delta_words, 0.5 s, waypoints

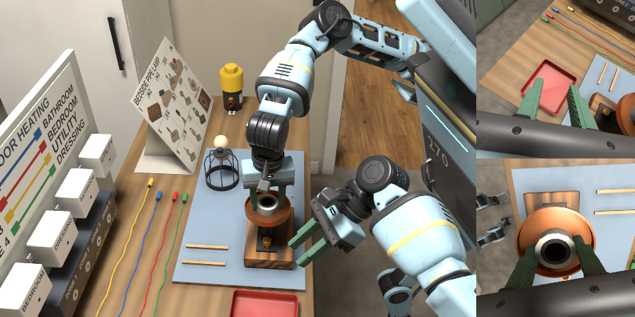R 37 751 736, 0 100 0, -100 0 -8, 51. L 88 687 543, -68 71 -18, -25 1 97, 35. Base. Camera 927, -3 64 77, 100 4 0

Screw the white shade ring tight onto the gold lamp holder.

R left 1 up 1 near 1 ccw 16 open 11 L down 1 B500500500
